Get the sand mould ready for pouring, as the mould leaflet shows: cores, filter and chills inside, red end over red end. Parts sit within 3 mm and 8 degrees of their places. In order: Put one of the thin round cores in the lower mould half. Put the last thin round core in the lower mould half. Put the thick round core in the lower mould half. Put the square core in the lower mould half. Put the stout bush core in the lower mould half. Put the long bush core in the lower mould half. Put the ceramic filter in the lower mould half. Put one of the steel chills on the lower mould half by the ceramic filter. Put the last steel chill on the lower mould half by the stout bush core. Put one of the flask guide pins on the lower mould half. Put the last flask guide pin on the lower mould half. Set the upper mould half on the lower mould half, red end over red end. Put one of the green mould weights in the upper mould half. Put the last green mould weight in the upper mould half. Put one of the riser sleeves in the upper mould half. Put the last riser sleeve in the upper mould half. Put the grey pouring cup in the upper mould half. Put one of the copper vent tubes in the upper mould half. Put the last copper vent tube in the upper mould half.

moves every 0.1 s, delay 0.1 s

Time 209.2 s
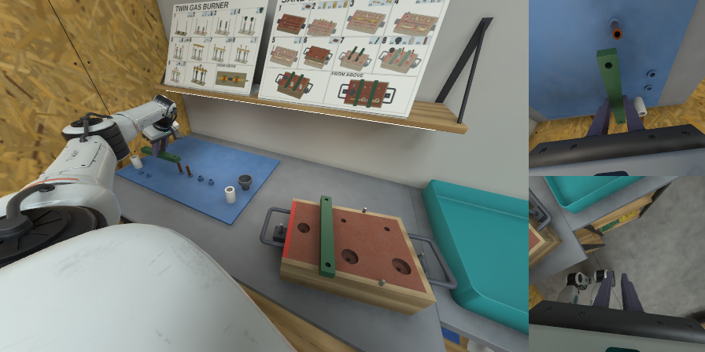C538 R600573221500600500551500414020e609524148 L382601422452585522459500409028e414542332 E545538

L535470478501491501500
L542484472501489500500
L546493470500487500500
L548496469500487500500
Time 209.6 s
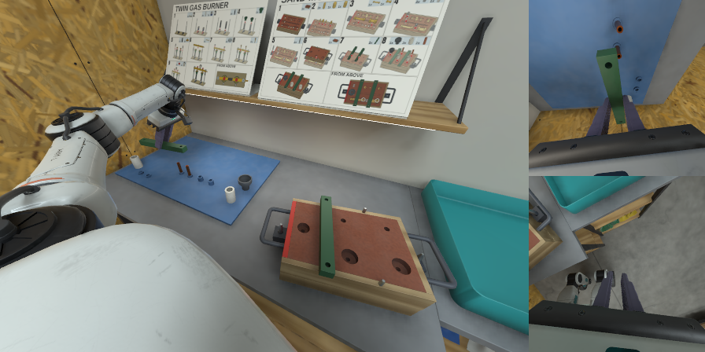C538 R600573221500600500551500414020e609524148 L395588413449585515471500404028e411540330 E545538

L549496469500487500500
L547495469500487500500
Re500500501 L540496474500490500500e510498506
Re500501500 L532497480500492500500e508492505
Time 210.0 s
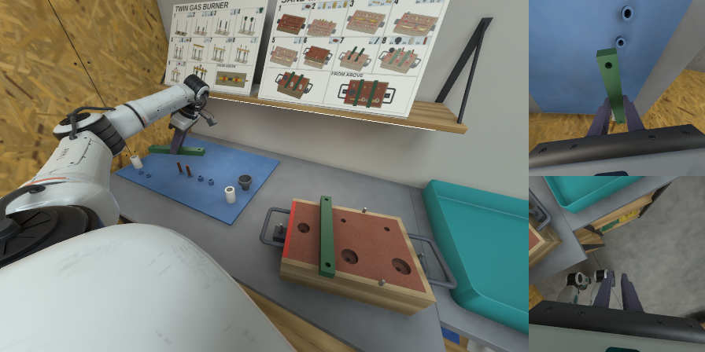C538 R600573221500600500551500414020e609524148 L415588400447585505491500400028e414541332 E545538

Re500501500 L528497482499493500500e508486504
L529496481500492500500e511481505
L535495478500491500500e512479504
L539495475500490500500e516476505
